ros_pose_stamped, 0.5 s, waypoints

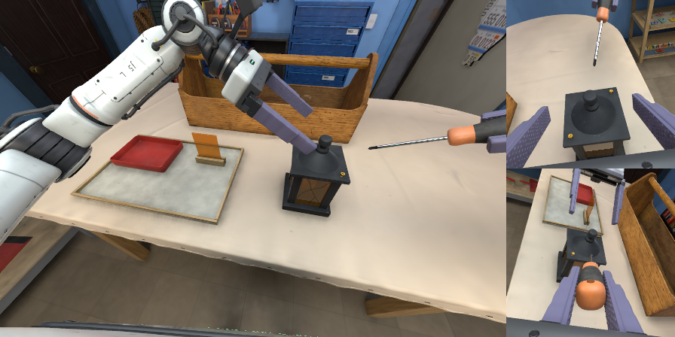R 362 -312 287, 40 71 -58, 92 -31 25, 33. L 452 -83 229, -11 -81 -57, -99 14 0, 122. Base. Camera 150 5 416, 69 4 -72, 6 -100 0
right_pose: {position: {x: 0.3617, y: -0.3115, z: 0.2869}, orientation: {x: -0.688, y: -0.563, z: -0.428, w: 0.166}}
right_gripper: {position: 0.0326}
left_pose: {position: {x: 0.4525, y: -0.0834, z: 0.2292}, orientation: {x: 0.584, y: -0.668, z: 0.303, w: 0.349}}
left_gripper: {position: 0.1218}
base: {forward: 0.0000, left: 0.0000, turn_left: 0.000}

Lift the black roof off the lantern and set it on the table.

right_pose: {position: {x: 0.3566, y: -0.3496, z: 0.2802}, orientation: {x: -0.797, y: -0.342, z: -0.463, w: 0.179}}
right_gripper: {position: 0.0002}
left_pose: {position: {x: 0.4525, y: -0.0831, z: 0.2290}, orientation: {x: 0.584, y: -0.668, z: 0.303, w: 0.349}}
base: {forward: -0.0001, left: 0.0000, turn_left: 0.000}
